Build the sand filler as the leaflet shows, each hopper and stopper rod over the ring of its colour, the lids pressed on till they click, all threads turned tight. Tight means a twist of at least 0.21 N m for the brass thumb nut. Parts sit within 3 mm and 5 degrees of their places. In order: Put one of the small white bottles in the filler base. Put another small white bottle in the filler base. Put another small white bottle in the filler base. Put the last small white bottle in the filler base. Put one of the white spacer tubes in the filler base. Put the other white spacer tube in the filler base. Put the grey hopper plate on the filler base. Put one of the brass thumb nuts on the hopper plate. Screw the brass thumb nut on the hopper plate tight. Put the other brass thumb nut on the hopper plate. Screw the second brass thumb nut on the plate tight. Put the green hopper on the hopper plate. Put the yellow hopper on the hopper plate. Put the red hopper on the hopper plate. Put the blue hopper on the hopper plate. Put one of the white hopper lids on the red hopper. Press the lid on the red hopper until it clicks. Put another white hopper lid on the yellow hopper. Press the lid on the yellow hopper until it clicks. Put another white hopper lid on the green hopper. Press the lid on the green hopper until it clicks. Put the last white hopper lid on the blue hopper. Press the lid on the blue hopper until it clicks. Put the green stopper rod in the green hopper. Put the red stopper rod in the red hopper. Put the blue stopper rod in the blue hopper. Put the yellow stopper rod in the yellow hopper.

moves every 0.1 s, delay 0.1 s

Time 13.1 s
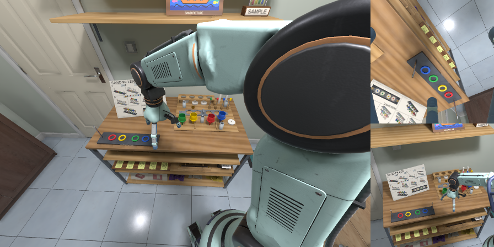C547 R472603335500600500407500462142t500418647i571541647m429541647e529513274 E478546

hold
E510502
E534506
E562511
E579513
E575512
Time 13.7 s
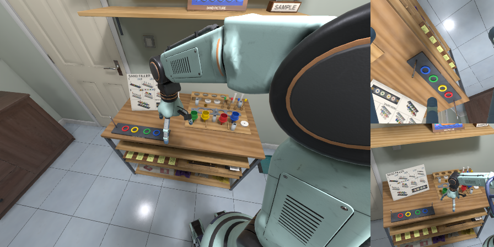C549 R490602338500600500402500478142t500418647i571541647m429541647e536513269 E487548

E551508
hold
hold
hold
hold
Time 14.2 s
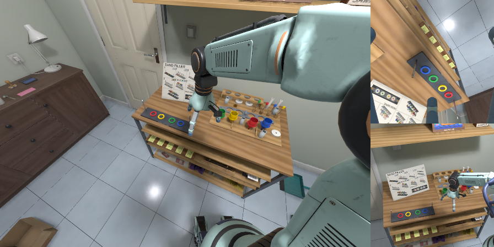C551 R514602338500600500400500500142t500418647i571541647m429541647e544512260 E500550

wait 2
R500499500
R500493501e500494500
R500484502501500500500e499484500
R500478503e499475500
R500481502e498474502
R500488500e498480502
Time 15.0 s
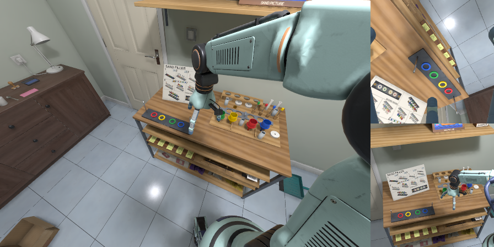C551 R514600339500600502400500500142t500418647i571541647m429541647e544511260 E500550

R500496497499500500500e499489502
R500502496
hold
hold
hold
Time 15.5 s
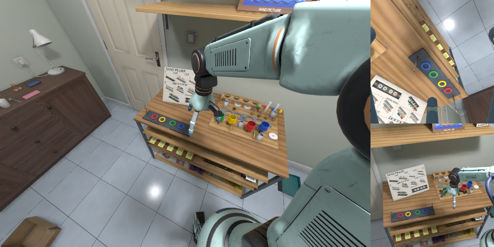C551 R514602338500600500400500500142t500418647i571541647m429541647e544511261 E500550

hold
B505502493
B514507480
B525513464
B535519450
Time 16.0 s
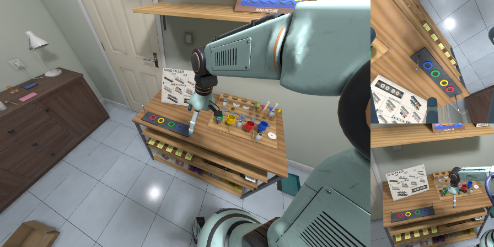C550 R514602339500600501400500500142t500418647i571541647m429541647e543511262 E500550

B542522439
B546523434
B548523431
B546523434
B541521441
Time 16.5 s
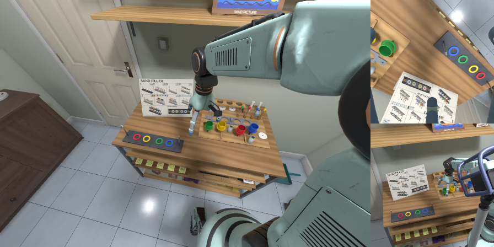C551 R514602339500600501400500500142t500418647i571541647m429541647e544511261 E500550

B533517452
B523511466
B511505483
hold
hold
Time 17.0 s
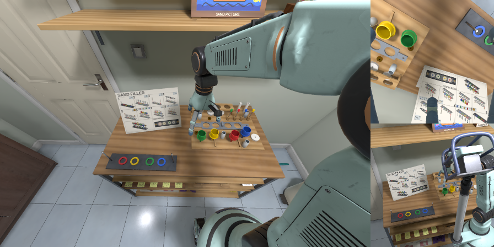C551 R514602338500600500400500500142t500418647i571541647m429541647e544510260 E500550

hold
hold
hold
hold
hold
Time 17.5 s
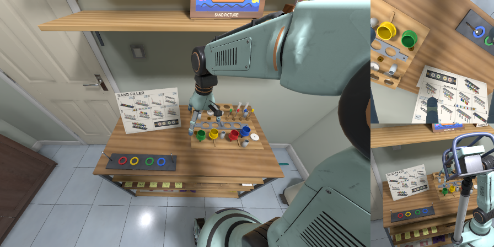C551 R514602339500600501400500500142t500418647i571541647m429541647e544511261 E500550

R502502501t500507500i494497500m506497500
R505505503500499500500t500512500i490494500m510494500
R507507505500498500500t500511500i490494500m510494500
R509509506500498500500t500509499i491495499m509495499
R511511507500498500500t500506500i491495500m509495500
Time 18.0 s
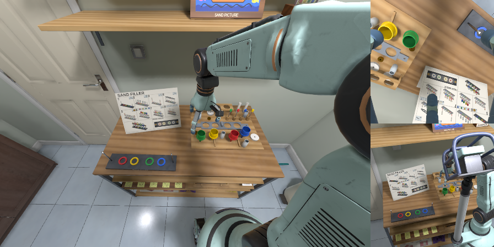C551 R516604340500600501400500498126t500429647i562536647m438535647e544511262 E500550

R513513508500497500500t500505500i490495500m510495500
R515515510500496500500t500505500i490494500m510494500
R517518512500496500500t500507500i490494500m510494500
R517519512500496500500t500508500i490494500m510494500
R518518512501496500500t500508500i490494500m510494500
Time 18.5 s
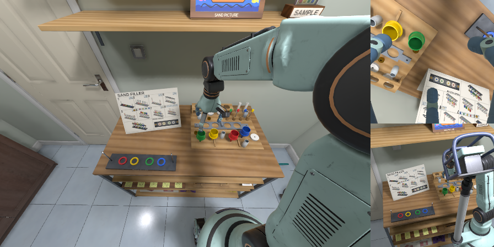C551 R524612345500600500400500493099t500438647i548528647m452528647e544513268 E500550

R519518511501496499500t500508500i490494500m510494500
R519519512500496499500t500508500i490494500m510494500
R519519513500495500500t500509500i489494500m511494500
R518518512500495500500t500511500i490494500m510494500
R518519512501496500500t500512500i495497500m505497500
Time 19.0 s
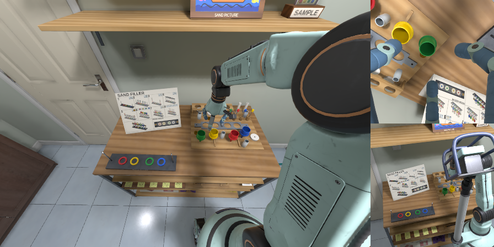C551 R534622351500600500401500484068t500451647i533519647m467519647e546516276 E500550

R518519512501496500500t500512500i496498500m504498500
R518518512500496500500t500512500
R519519512500496499500t500508498i487493496m513493496
R519519512500496499500t500504500i499499500m501499500
R518518512500496500500
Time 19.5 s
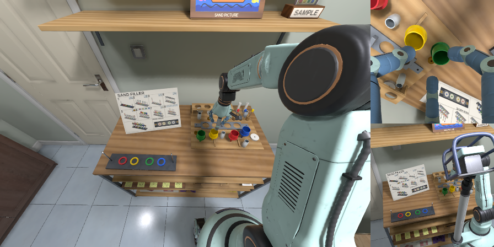C551 R544632358500600500403500476044t500468646i525515646m475515646e549521285 E500550

R518518512501496500500
R518519512501496500500t500501500
R518519512500496500500
R518518512500496500500
R518518511500496500500
